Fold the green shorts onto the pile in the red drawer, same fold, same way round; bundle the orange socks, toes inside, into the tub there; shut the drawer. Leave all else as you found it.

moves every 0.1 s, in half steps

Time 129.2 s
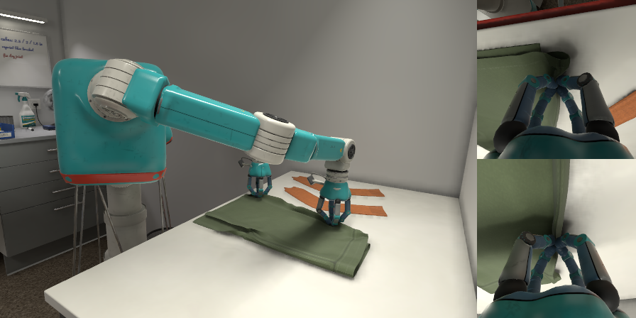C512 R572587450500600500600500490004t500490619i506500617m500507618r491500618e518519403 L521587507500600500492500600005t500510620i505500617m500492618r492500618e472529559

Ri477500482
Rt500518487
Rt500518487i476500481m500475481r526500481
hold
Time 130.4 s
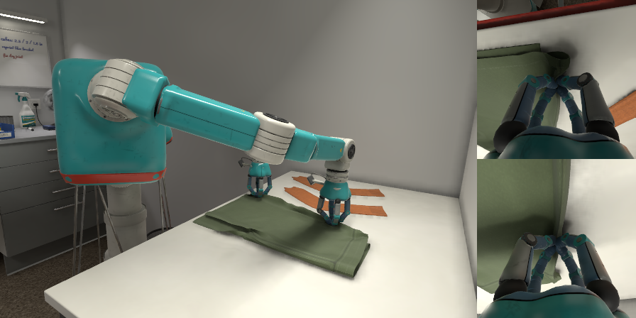C512 R572586449500600500600500490001t500491620i505500618m500506618r492500619e518519402 L521587507500600500491500600005t500510620i505500617m500492618r492500618e472529559

R497482497 L497484497
R495478497 L496478495
R495474497r527500479 L496472495
R495470494 L495470494
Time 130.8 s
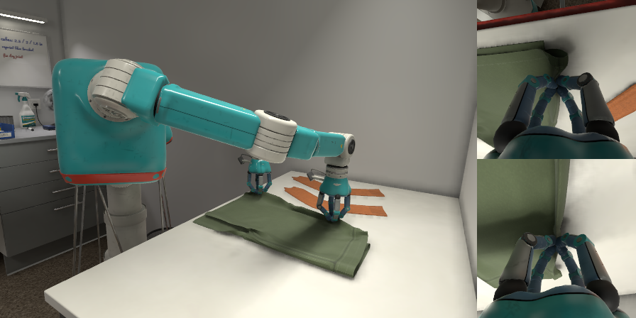C512 R571583449500600500600500490001t500491620i505500618m500506618r492500619e518518400 L521583506500600500491500600005t500510620i505500617m500492618r492500618e473528559

R495468494 L495470494
R495470494 L493470495
R495472494i475500480e504482486 L496472495
R496476495m500475479 L496476495
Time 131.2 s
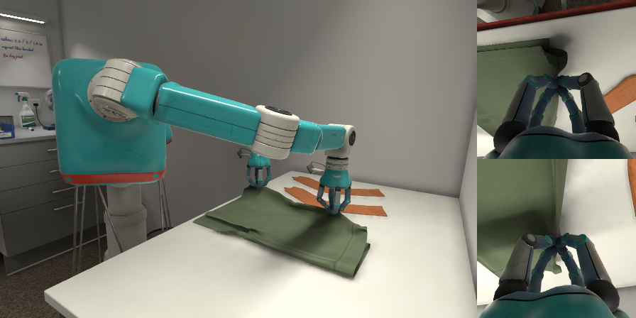C512 R570577447500600500600500490002t500491620i505500618m500506618r492500619e519515397 L520578505500600500491500600005t500510620i505500617m500492618r492500618e473525560

R497480497t500519486 L496480495
R496486498 L497486497
Ri475500479
R499496498 L497496500
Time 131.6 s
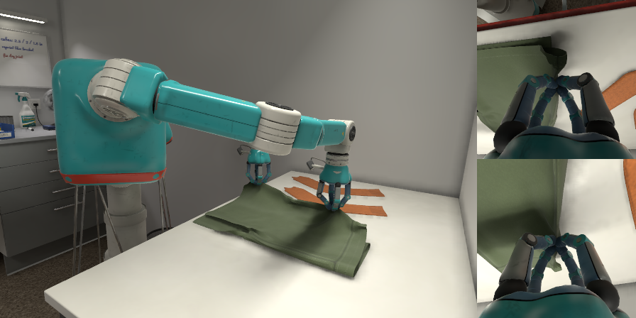C512 R570574447500600500600500490001t500491620i505500618m500506618r492500619e519513395 L520575504500600500492500600005t500510620i505500617m500492618r492500618e474524560

hold
hold
hold
hold
R497492500 L499492498498500501500
